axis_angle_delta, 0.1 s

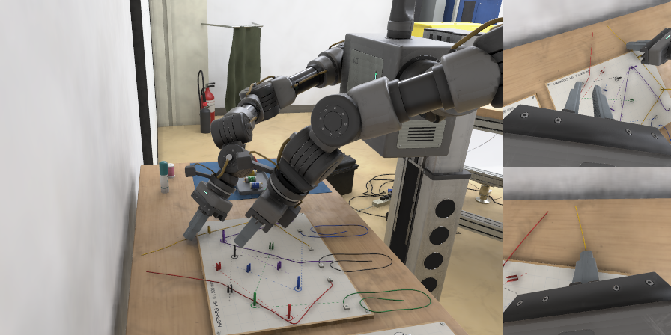R 609 203 18, 56 22 -80, 36 -93 0, 0. L 505 423 144, 47 -27 -84, -50 -87 0, 22. Camera 592 1067 548, -14 -91 -38, -99 14 2

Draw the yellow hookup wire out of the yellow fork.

right position: 0.0 0.0 0.2
left position: 0.0 0.0 0.0
